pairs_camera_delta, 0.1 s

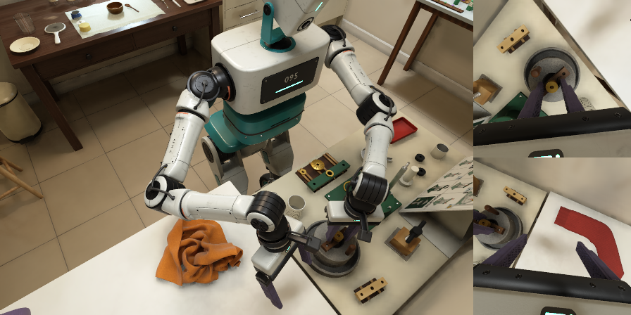R 133 295 715, 30 75 59, -64 62 -46, 118. L 292 227 859, -1 61 79, -100 0 -1, 40. Base. Camera 923, 1 -61 -79

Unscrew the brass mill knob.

R: position x=+0 y=+0 z=+0 | L: position x=+0 y=+0 z=+0 rotation rx=-0.2 ry=+16.5 rz=+21.4 | base forward=+0 left=+0 turn_left=+0.0
